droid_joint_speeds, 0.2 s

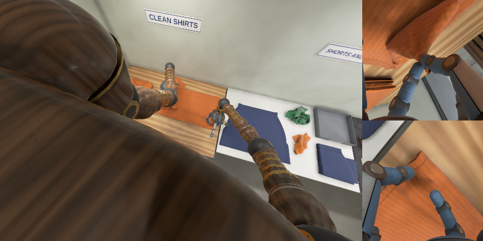R joints 6 37 -81 51 49 -77 -62, 536 12 862, -24 -10 -97, -37 93 0, 45, tips 0 -32 179, 146 0 157, 0 32 179, -146 0 157. L joints 10 29 44 48 -34 -106 69, 448 495 925, -57 -23 -79, 37 -93 0, 0, tips 0 10 179, 129 0 171, 0 -10 181, -116 0 177. Torso joints 720. Base. Head 38 70. Camera 81 35 1937, 26 20 -94, 61 -79 0

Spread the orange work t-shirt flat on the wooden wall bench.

[0.00, 0.00, 0.00, 0.00, 0.00, 0.00, 0.00, 0.77, 0.000, 0.000, 0.000, 0.000, 0.000, 0.000, 0.000, 0.000, 0.000, 0.000, 0.000, 0.000, -0.17, -0.18, 0.02, 0.40, 0.06, -0.31, -0.09, 1.00, 0.000, 0.000, 0.000, 0.000, 0.000, 0.000, 0.000, 0.000, 0.000, 0.000, 0.000, 0.000, 0.000, 0.000, 0.000, 0.00, 0.00, 0.00]
